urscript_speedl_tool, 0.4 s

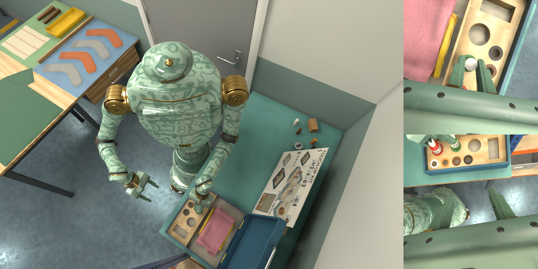R -298 1069 217, 48 85 -23, -43 0 -90, 60. L -88 1201 161, -20 88 -43, -90 1 44, 20. Base. Camera 1288, -5 90 44, 100 6 0

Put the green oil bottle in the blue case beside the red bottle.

speedl(in_tool([0.000, 0.000, 0.000, 0.00, 0.00, 0.00]), a=5) # right
rq_move(115) # right
speedl(in_tool([-0.004, 0.000, 0.008, 0.00, 0.00, 0.00]), a=5) # left
rq_move(215) # left
set_base([0.000, 0.000, 0.000])
